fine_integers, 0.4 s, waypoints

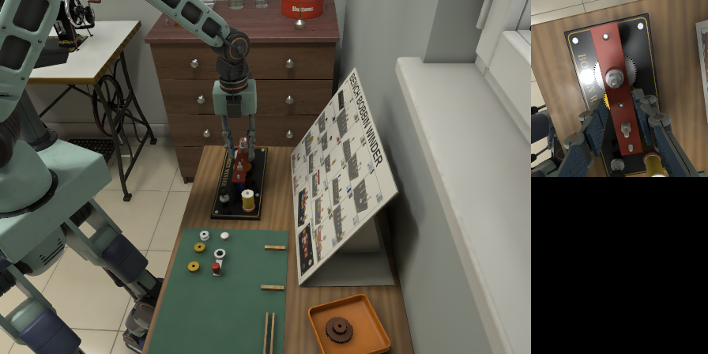R 314 398 882, 0 0 -100, 89 45 0, 36. Base. Camera 766 -279 1512, -37 65 -67, 89 46 -4
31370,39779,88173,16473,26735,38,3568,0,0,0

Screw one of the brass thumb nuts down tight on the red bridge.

32365,33947,90947,5356,30955,-30,3341,-20,0,0
